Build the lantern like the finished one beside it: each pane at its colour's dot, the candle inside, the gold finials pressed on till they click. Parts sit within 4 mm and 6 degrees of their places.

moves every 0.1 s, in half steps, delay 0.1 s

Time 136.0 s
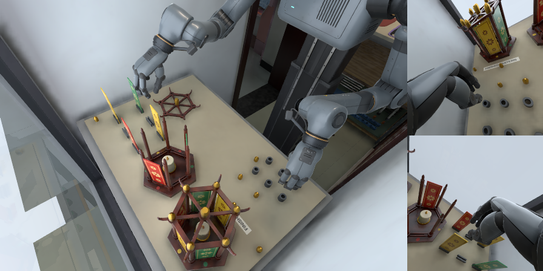C552 R464619389494600495421492439015t517531623i525563625m506562624r487540566e524606481 L571650330500600502547499588014t516468623i525438624m506438625r487460566e662614392

R500538500e500540500 L500538500e500540500
R500540500e500540500 L500538500e500540500
R500540500e500540500 L500540500e500540500
R500534500e498540500 L500536500e500540498
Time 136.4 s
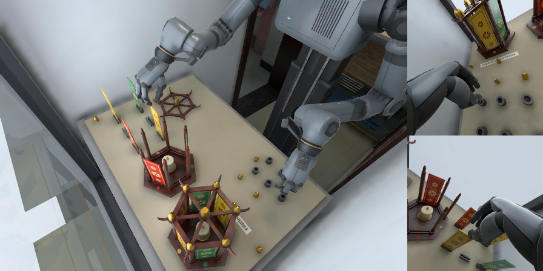C552 R464628389494600494421492439015t517531623i525563625m506562624r487540566e524615481 L571660330500600502547499588014t516468623i525438624m506438625r487460566e662623392

R502524500e496536499 L500524502e499540496
R500512500 L500510500
R500502500
hold
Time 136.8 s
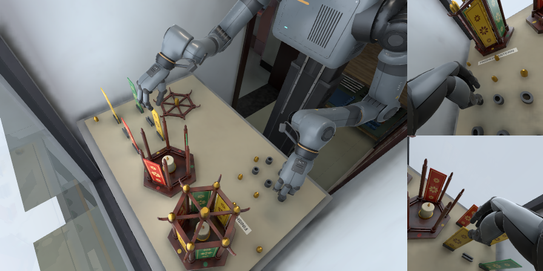C552 R464633389494600495421492439015t517531623i525563625m506562624r487540566e524622480 L570664330500600502547499588014t516468623i525438624m506438625r487460566e662630391

hold
hold
R500520500
R498538500
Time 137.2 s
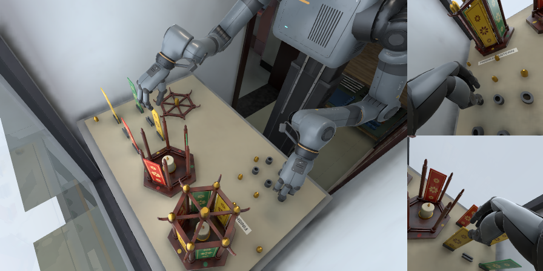C552 R464633389493600494421491439015t517531623i525563625m506562624r487540566e524622480 L571664330500600502547499588014t516468623i525438624m506438625r487460566e662630391

R500544500500498500500
R500538500
R500524500
hold
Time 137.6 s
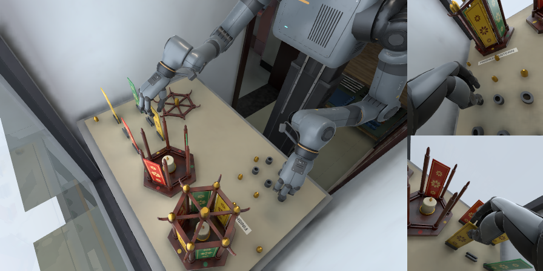C552 R464642389494600495422492438015t517531623i525563625m506562624r487540566e526623482 L571664330500600502547499588014t516468623i525438624m506438625r487460566e662630391

hold
Rt500502500i500496499m500497500
Rt500504500i499493499m500495500
Rt500504500m500495500
Rt500504500i500496500m500495500
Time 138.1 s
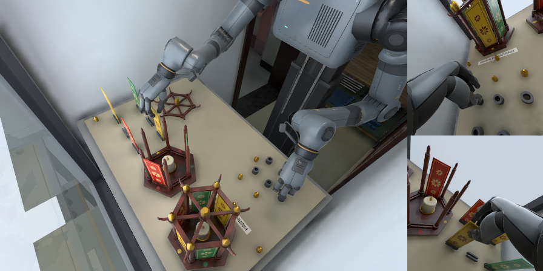C552 R464642389494600494422492438010t517533623i525560624m506560625r487540566e526624482 L571664330500600502547499588014t516468623i525438624m506438625r487460566e662630391

Rt500504500i500496500m500495500
Rt500504500i500496500m500495500
Rt500504500i500496500m500496500
Rt501508498i500497499m500497498
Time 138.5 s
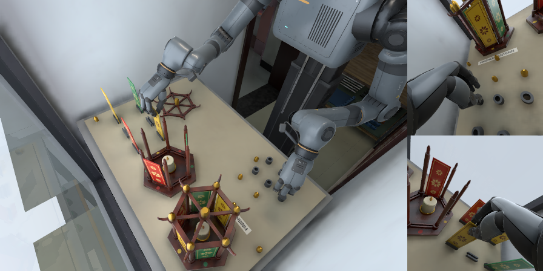C552 R464642389494600494422492439001t517537624i524555625m506554625r487540566e526624482 L571664330500600502547499588014t516468623i525438624m506438625r487460566e662630391

Rt502518493i499493496m500493495r500500497
Rt503525488i499489494m500489493
Rt503523489r500500497
R500498500t503523490i499487495m500487494r500500497
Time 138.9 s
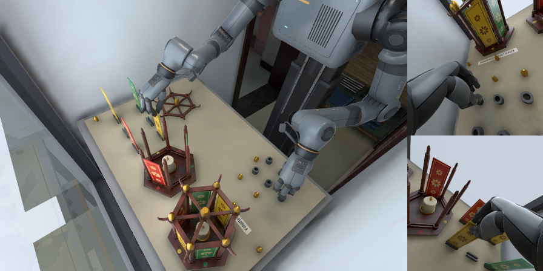C552 R464642389494600494422492438000t517540623i524554624m506553624r487540564e526624482 L571664330500600502547499588014t516468623i525438624m506438625r487460566e662630391

R500492500r500500497
R500478500r500500497
R500462500
R500448500500494500500r500501497
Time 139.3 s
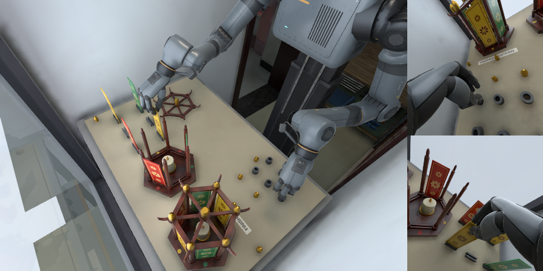C552 R464639389494600494422492438000t517539623i524553624m506552624r487540560e526623482 L571664330500600502547499588014t516468623i525438624m506438625r487460566e662630391

R500438500500488500500
R500422502500482500500
R500406502498476500500r500501499
R500396500498472500500
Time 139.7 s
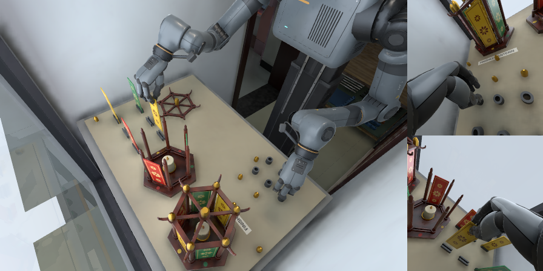C552 R464624389494600493429491431000t517539623i524553624m506552624r487541557e521620480 L571664330500600502547499588014t516468623i525438624m506438625r487460566e662630391

R500394500500472498500
R500394500500472498500
R500394500500472500500
R503398493500470500500
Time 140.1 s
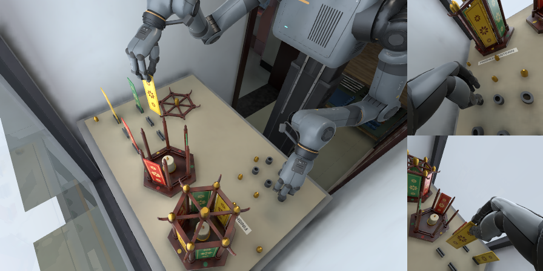C552 R464604389496600492443491419000t517539623i524553624m506552624r487542557e512611477 L571664330500600502547499588014t516468623i525438624m506438625r487460566e662630391

R508406485500470500500
R519426465498470500500
R531448442498470500500
R540472423500470498500
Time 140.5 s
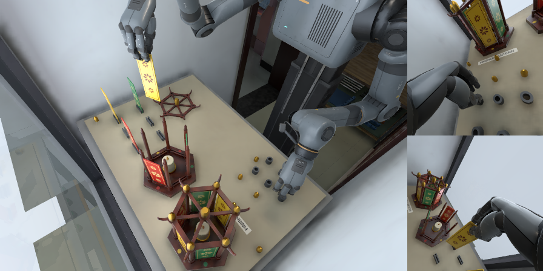C552 R467582383498599490465490407000t517539623i524553624m506552624r487542557e504600469 L570664330500600502547499588014t516468623i525438624m506438625r487460566e662630391

R546490410500472498500
R550498405498472500500
R550500407498472500500
R548500409498472500500
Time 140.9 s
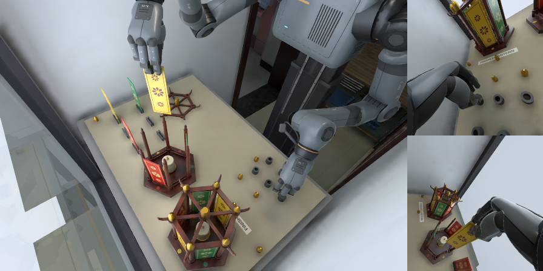C552 R477580364501600490487490401000t517539623i524553624m506552624r487542557e503593456 L571664330500600502547499588014t516468623i525438624m506438625r487460566e662630391

R548500407498472500500 L500500502
R550500407498472498500
R548504407498472498500
R543518416498472500500
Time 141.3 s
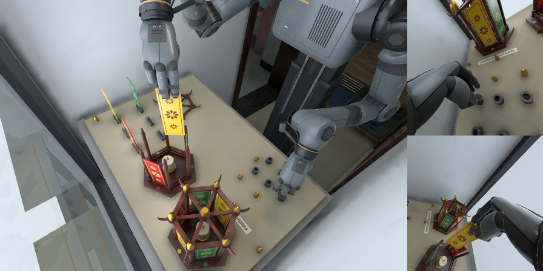C552 R488580344504599490508490401000t517539623i524553624m506552624r487542557e506586443 L571664330500600502547499588014t516468623i525438624m506438625r487460566e662630391

R538536431496470501500e516474461
R525562453496470501500e507488483
R510584474498470500500e503498495
R502598489498472498500e502510500
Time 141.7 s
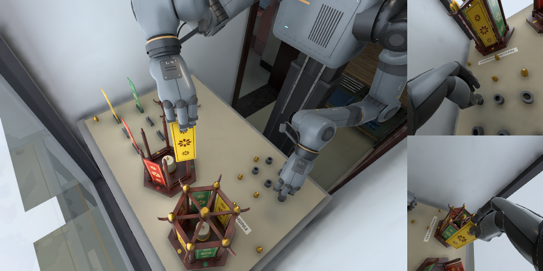C552 R496590330506599490531489405000t517539623i524553624m506552624r487542557e510580434 L571664330500600502547499588014t516468623i525438624m506438625r487460566e662630391

R498604498498474498500e506518499 L500500500
R498608500500472498500
R500604500500472500500
R499590504498476500500
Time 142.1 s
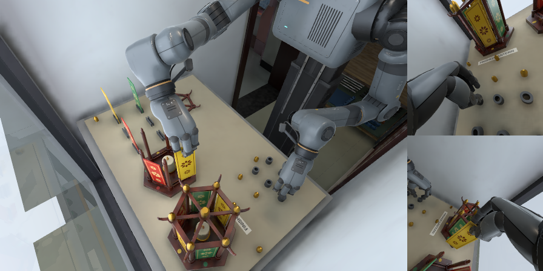C552 R496613329509599492550488414000t517539623i524553624m506552624r487542557e512582433 L571664330500600502547499588014t516468623i525438624m506438625r487460566e662630391

R493574509498480500500
R480554525500486500500t504524490r500501499
R470534541500492500500
R466518544500496500500
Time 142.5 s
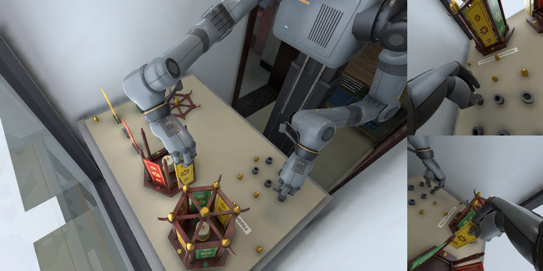C552 R493628333511599492561487422000t517539623i524553624m506552624r486542556e515582429 L571664330500600502547499588014t516468623i525438624m506438625r487460566e662630391

R471508537
R485502523
R495504509
R502502498
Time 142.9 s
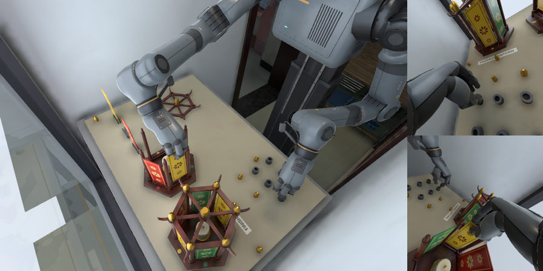C552 R488630340511599492562487423000t517539623i524553624m506552624r486543556e512586435 L571664331500600502547499588014t516468623i525438624m506438625r487460566e662630391

R502502498
hold
hold
hold
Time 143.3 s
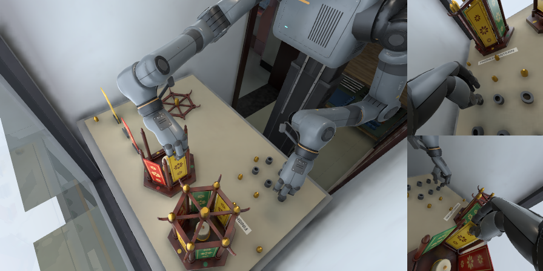C552 R488630339511599492562487423000t517539623i524553624m506552624r486543556e512586434 L571664330500600502547499588014t516468623i525438624m506438625r487460566e662630391

hold
hold
R502502500499496504500
R502506500497492507500
R500508500
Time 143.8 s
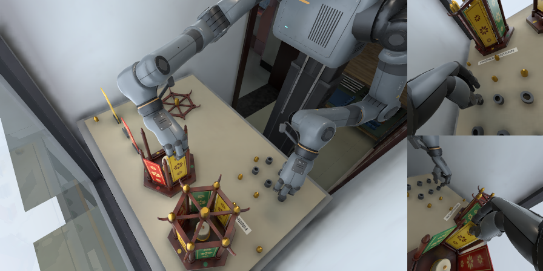C552 R488631339510599492563488423000t517539623i524553624m506552624r486543556e512586434 L571664330500600502547499588014t516468623i525438624m506438625r487460566e662630391

R500510500500498500500
R500510500
R500510500
hold
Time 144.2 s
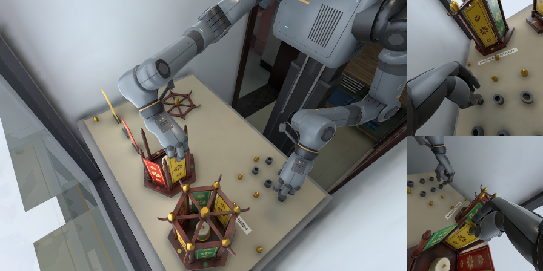C552 R488633339508599492565488425000t517539623i524553624m506552624r486543556e513585434 L571664330500600502547499588014t516468623i525438624m506438625r487460566e662630391

hold
hold
R500502502
R500506502
R500510500
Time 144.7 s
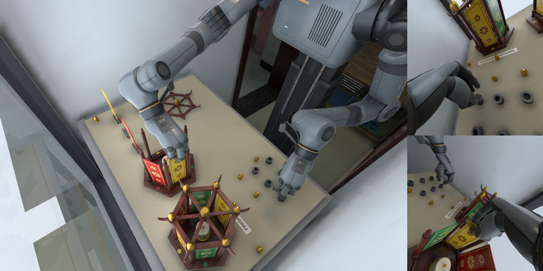C552 R488634339509599492565488425000t517539623i524553624m506552624r486543556e513586433 L571664330500600502547499588014t516468623i525438624m506438625r487460566e662630391

R500510500
R500510500
R500510500
R500510500
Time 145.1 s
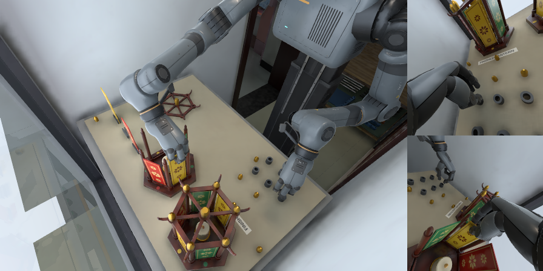C552 R488636339509599492565488425000t517539623i524553624m506552624r486543556e513586433 L571664330500600502547499588014t516468623i525438624m506438625r487460566e662630391

R500508500
R502506500
hold
R500500500
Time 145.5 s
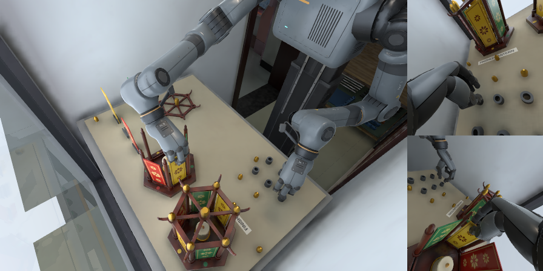C552 R488638339509599492565488425000t517539623i524553624m506552624r486543556e514586433 L571664330500600502547499588014t516468623i525438624m506438625r487460566e662630391

hold
R500500500
R500500500500506500500
R502500500500516500500
R502500500500518500500
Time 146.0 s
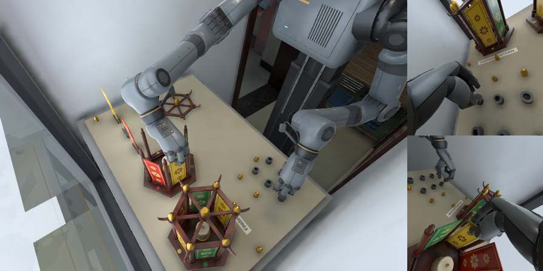C552 R488638339508599492564488424000t517539623i524553624m506552624r486543556e514587433 L571664330500600502547499588014t516468623i525438624m506438625r487460566e662630391

hold
hold
hold
Rt502513496i500494498m500494497
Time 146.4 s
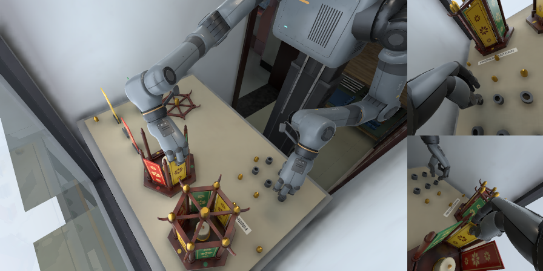C552 R488638339508599491558488419000t517539623i524553624m506553625r486543556e513591437 L571664330500600502547499588014t516468623i525438624m506438625r487460566e662630391

Rt500499500i500499500m500499500
Ri500501500m500501500
Rt500499500i500502500m500502500
Rt500499500i500502500
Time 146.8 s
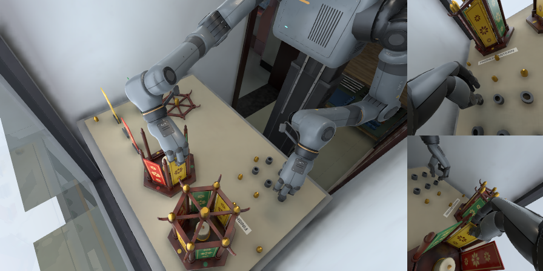C552 R489638339508599491558488419001t516537624i524554625m506554625r486543556e513591437 L571664330500600502547499588014t516468623i525438624m506438625r487460566e662630391

Rt500498500i500503500m500503500
Rt500493500i501507500m500508500r500499504
Rt500495500r500497506
Rr500498507
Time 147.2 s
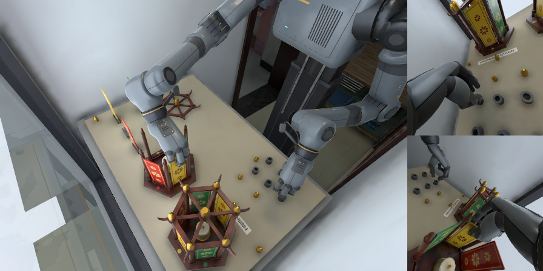C552 R489638339508599491558488419008t516534624i524558624m506558625r486542557e513591437 L571664330500600502547499588014t516468623i525438624m506438625r487460566e662630391

Rm500501499r500499506
R500500500i500501500r500500504
Rr500500503
hold
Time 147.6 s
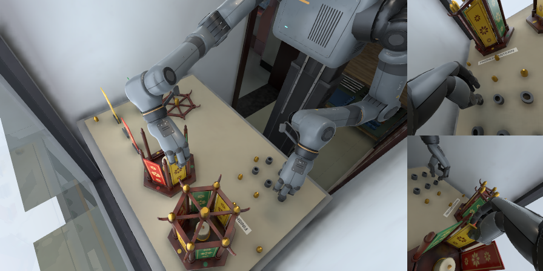C552 R489638339508599491558488419015t516531624i525562624m506562624r487540565e513591437 L571664330500600502547499588014t516468623i525438624m506438625r487460566e662630391

hold
Rt501506500i500496500m500496500
hold
Rt500506500i500495500m500496500
Rt500505500i500495500m500496500
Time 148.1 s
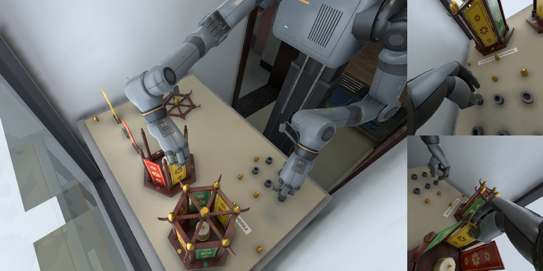C552 R489638339508599491558488419008t517535624i525560625m506559624r487540567e513591437 L571664330500600502547499588014t516468623i525438624m506438625r487460566e662630391

Rt500505500i500495500m500496500
Rt500505500i500495500m500496500
Rt500502499i500499500m500499500
Rt501511496i500495498m500496498r500500499
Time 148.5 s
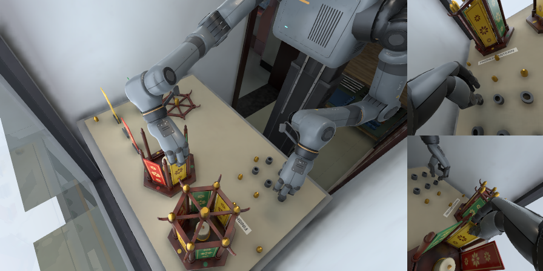C552 R489638339508599491558488419000t517539624i524555625m506556625r487540567e513591437 L571664330500600502547499588014t516468623i525438624m506438625r487460566e662630391

Rt501506498i500498499m500498499
Rt500499500i500500501m500501500r500500501
Ri500501500r500500501
Rt500497501i500502500m500502500
Rt500497500i500503499m500503500
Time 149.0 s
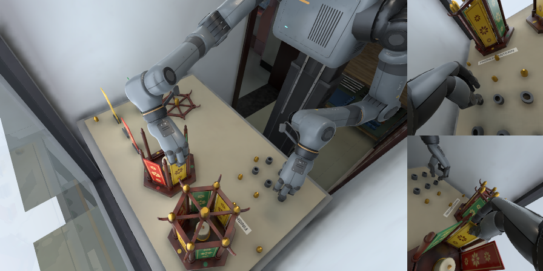C552 R489638339508599491558488419002t517538624i524556626m506557625r487540567e513591437 L571664330500600502547499588014t516468623i525438624m506438625r487460566e662630391

Rt500497500i500503500m500503500
Rt500493500i501506500m500507500
Rt500495500m500504500
Rm500502500
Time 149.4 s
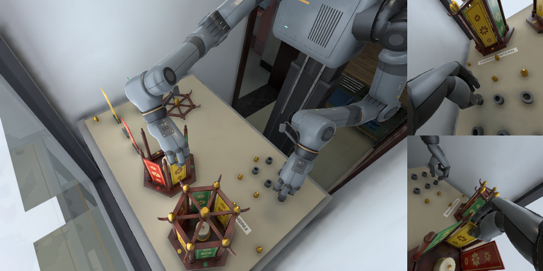C552 R488638339508599491558488419010t516534624i525560625m506561625r487540567e513591437 L571664330500600502547499588014t516468623i525438624m506438625r487460566e662630391

hold
hold
hold
hold
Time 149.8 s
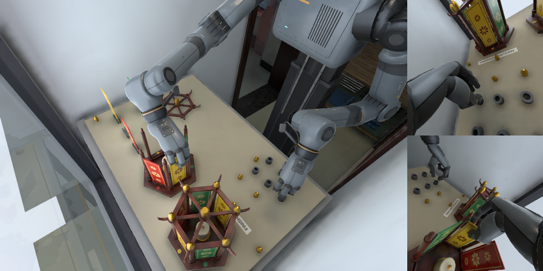C552 R489638339508599491558488419016t516531624i525563625m506563625r487540567e513591437 L571664330500600502547499588014t516468623i525438624m506438625r487460566e662630391

Ri500499500
hold
hold
R500480500
R500456500
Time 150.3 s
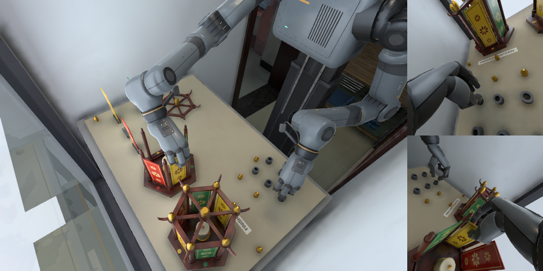C552 R489638339508599491558488419015t516531624i525562625m506563625r487540567e513591437 L571664330500600502547499588014t516468623i525438624m506438625r487460566e662630391

R500434502
R500420502
R500414500e481470505
R500418500
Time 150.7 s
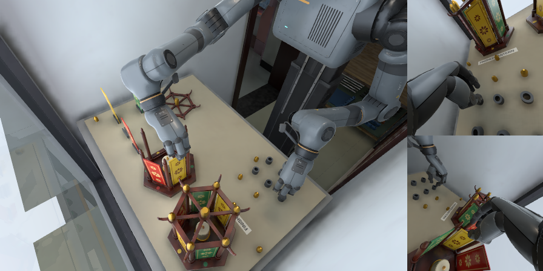C552 R488625339507599491558488419015t516531624i525562625m506563625r487540567e511589438 L571664330500600502547499588014t516468623i525438624m506438625r487460566e662630391

R500432500
R500450500
R500474500
hold
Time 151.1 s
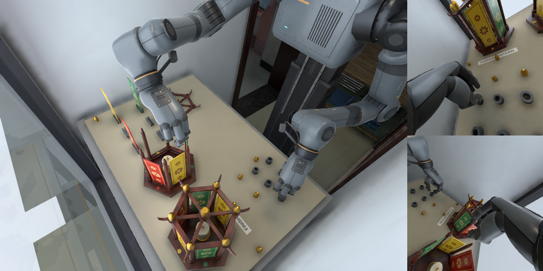C552 R489610339507599491558488419015t516531624i525562625m506563625r487540567e508583438 L571664330500600502547499588014t516468623i525438624m506438625r487460566e662630391

hold
hold
R496502503500502500500
R486508512502510500500
R468516527504520497500e500530524
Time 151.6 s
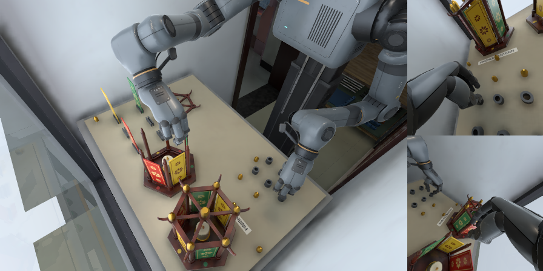C552 R488610340507599491556488418015t516531624i525562625m506563625r487540567e508582438 L571664330500600502547499588014t516468623i525438624m506438625r487460566e662630391

R450526544503530495500e503550534
R435532563503542495500e502562550
R418536584505554495500e504570564
R406536606505564495500e511574571
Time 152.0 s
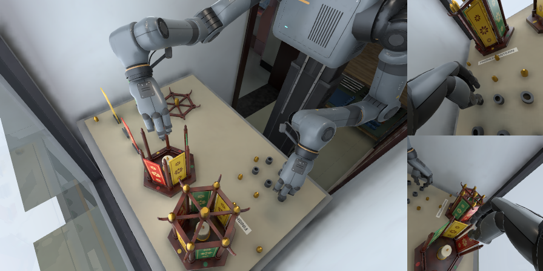C552 R476615351508599492532490406015t516531624i525562625m506563625r487540567e507592446 L571664330500600502547499588014t516468623i525438624m506438625r487460566e662630391

R399536627506570497500e521576580
R396534650506576499500e526572585
R401530668504580499500e534566588
R413520676504578501500e538556585
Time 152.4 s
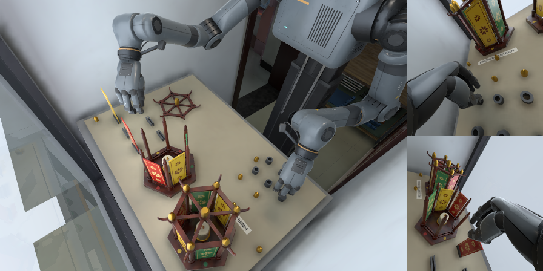C552 R453623380506599491478493403015t516531624i525562625m506563625r487540567e511608463 L571664330500600502547498588014t516468623i525438624m506438625r487460566e662630391

R428510673505572505500e539544579
R447502660505564507500e538534571
R463498634503552508500e531526558
R477496599503538508500
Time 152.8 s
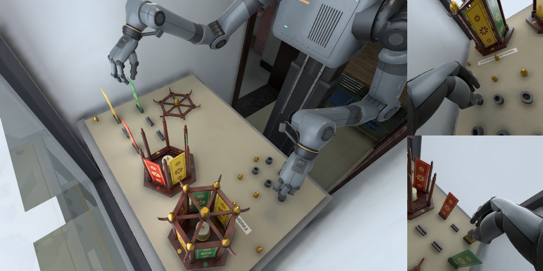C552 R438625416498600492432493427015t516531624i525562625m506563625r487540567e520619480 L571664331500600502547499588014t516468623i525438624m506438625r487460566e662630391

R489496556503522504500
R495496521502508502500
hold
hold
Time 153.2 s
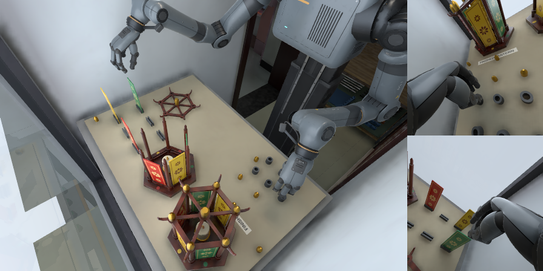C552 R436624427494600494423491437015t516531624i525562625m506563625r487540567e523621487 L571664330500600502547499588014t516468623i525438624m506438625r487460566e662630391

hold
R500520498500500500500
R498542498
R498558498500502500500
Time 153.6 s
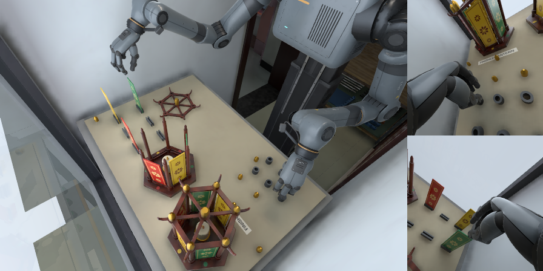C552 R436627427494600494423491437015t516531624i525562625m506563625r487540567e523621487 L571664330500600502547499588014t516468623i525438624m506438625r487460566e662630391

R497564496
R500560498
R500546500
R500526500
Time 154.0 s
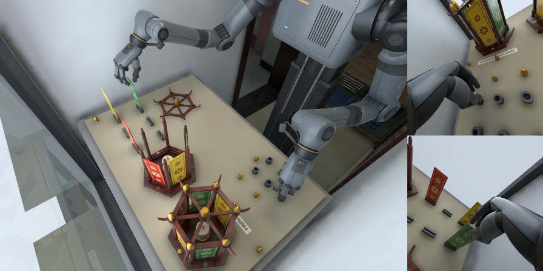C552 R435640426494600494422492438015t516531624i525562625m506563625r487540567e528624487 L571664330500600502547499588014t516468623i525438624m506438625r487460566e662630391

hold
hold
Rt500505500i500495500m500497500
Rt500507500i499493500m500495500
Rt500507499i499493499m500495500
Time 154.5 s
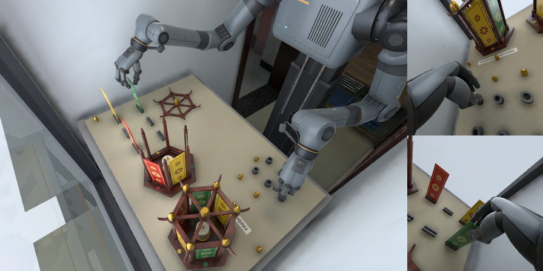C552 R435642426494600494422491438015t516531624i525562625m506563625r487540567e529625487 L571664330500600502547499588014t516468623i525438624m506438625r487460566e662630391

Rt500507499i499493499m500495500
Rt500506500m500495500
R502498500t501500500i500499500m500494500
R500494500t501505498i500496499m500498499
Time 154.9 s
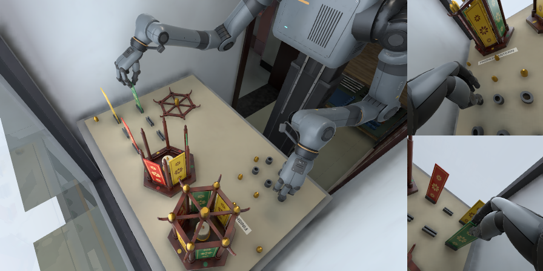C552 R435642426494600494422491438001t516538624i524555625m506556625r487540567e529625487 L571664330500600502547499588014t516468623i525438624m506438625r487460566e662630391

R500480500t502516493i499491496m500495496r500500497
R500464500500502500500t503525489i499487494m500492494
R503454493500504500500t503526488i499486494m500490494r500500497
R505454483500508500500t504524489r500500497
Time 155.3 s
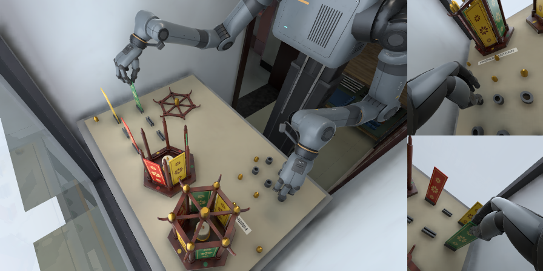C552 R435637426493600494422491438000t516540623i524554625m506554624r487540565e527624487 L571664330500600502547499588014t516468623i525438624m506438625r487460566e662630391

R511460456500512502500r500500497
R519468428500514502500r500500497
R524480409500516500500r500500497
R525486401498516500500
